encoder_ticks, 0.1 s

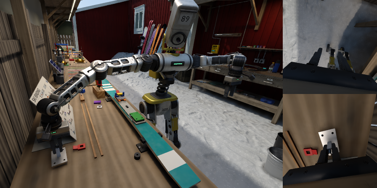R joints 56 84 -89 37 -64 67 -57, 243 -740 52, 0 0 -100, 8 -100 0, 13. L joints 105 59 -97 121 -81 91 -118, 370 222 234, 0 0 -100, 0 -100 0, 50. Torso joints 458. Base. Camera 819 -655 515, -82 45 -36, 46 88 6
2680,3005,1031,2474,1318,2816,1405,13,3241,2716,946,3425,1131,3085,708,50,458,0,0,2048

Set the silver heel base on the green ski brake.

2718,3098,1056,2684,1225,2817,1515,0,3241,2716,946,3425,1131,3085,707,50,458,0,0,2048
